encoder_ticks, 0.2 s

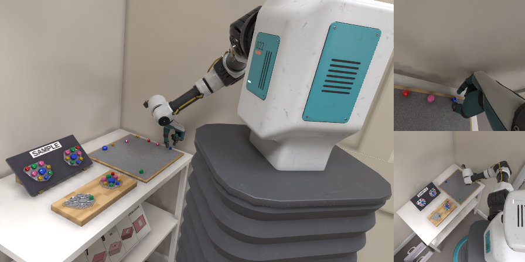R joints -39 62 85 45 -81 154, 78 -654 38, 0 0 -100, -87 -50 0, 12, tips 15 28 125, 15 66 125, 7 43 74, -10 40 66, -22 39 59. Torso joints 454. Base. Camera 316 467 591, -27 -88 -38, -96 23 15
1609,2755,3011,2558,1125,3795,12,15,28,125,15,66,125,7,43,74,-10,40,66,-22,39,59,454,0,0,2048

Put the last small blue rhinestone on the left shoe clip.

1643,2718,2988,2521,1113,3772,11,15,28,125,15,66,125,7,43,74,-10,40,66,-22,39,60,454,0,0,2048
